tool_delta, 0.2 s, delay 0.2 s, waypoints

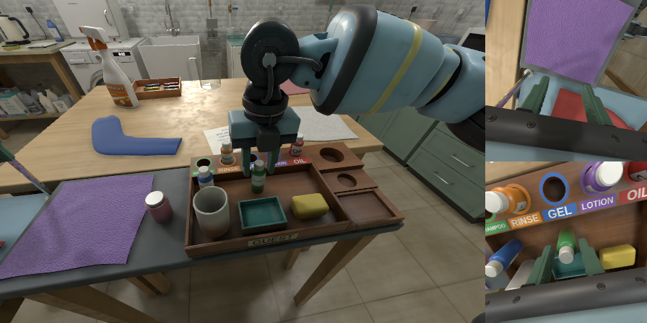R 33 260 269, -1 100 0, 99 1 17, 40. L -377 185 192, 1 100 -1, 25 -1 -97, 52. Base. Head -9 42. Camera 338, 0 67 74, 100 0 0

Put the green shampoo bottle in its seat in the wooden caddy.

R500500512500500500500 L490499504500499510500 B501500500
